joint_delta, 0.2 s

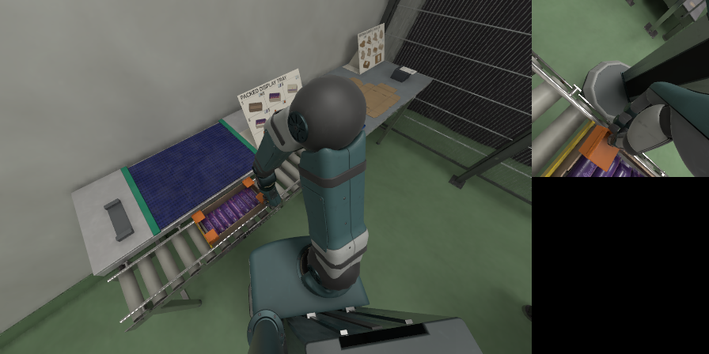R joints -23 21 136 34 167, 365 118 907, 35 29 -89, -74 -50 -46, 0, tips 13 39 124, 21 52 126, 4 53 126. Torso joints 668. Base. Head -7 56. Camera 10 164 1607, 56 -7 -83, -12 -99 0

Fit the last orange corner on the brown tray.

R503512498491502500t502511496i499492497m500497499 B500500500
